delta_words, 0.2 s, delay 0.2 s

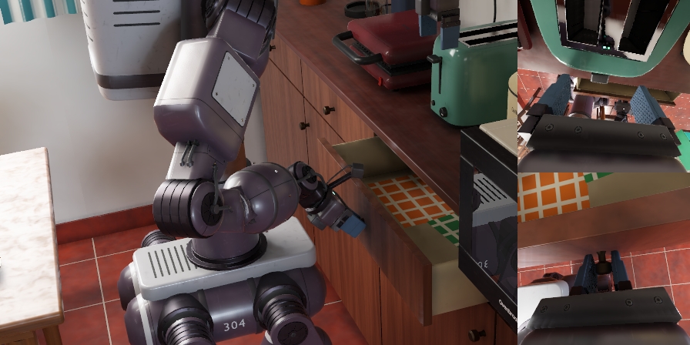R 113 921 1528, 66 73 18, 26 0 -97, 25. L 338 609 1776, 0 100 0, 26 0 -97, 94. Camera 1670, -4 45 89, 100 10 0

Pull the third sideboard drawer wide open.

R left 72 down 1 near 21 tipaway 0 close 24 L left 1 near 1 tipaway 0
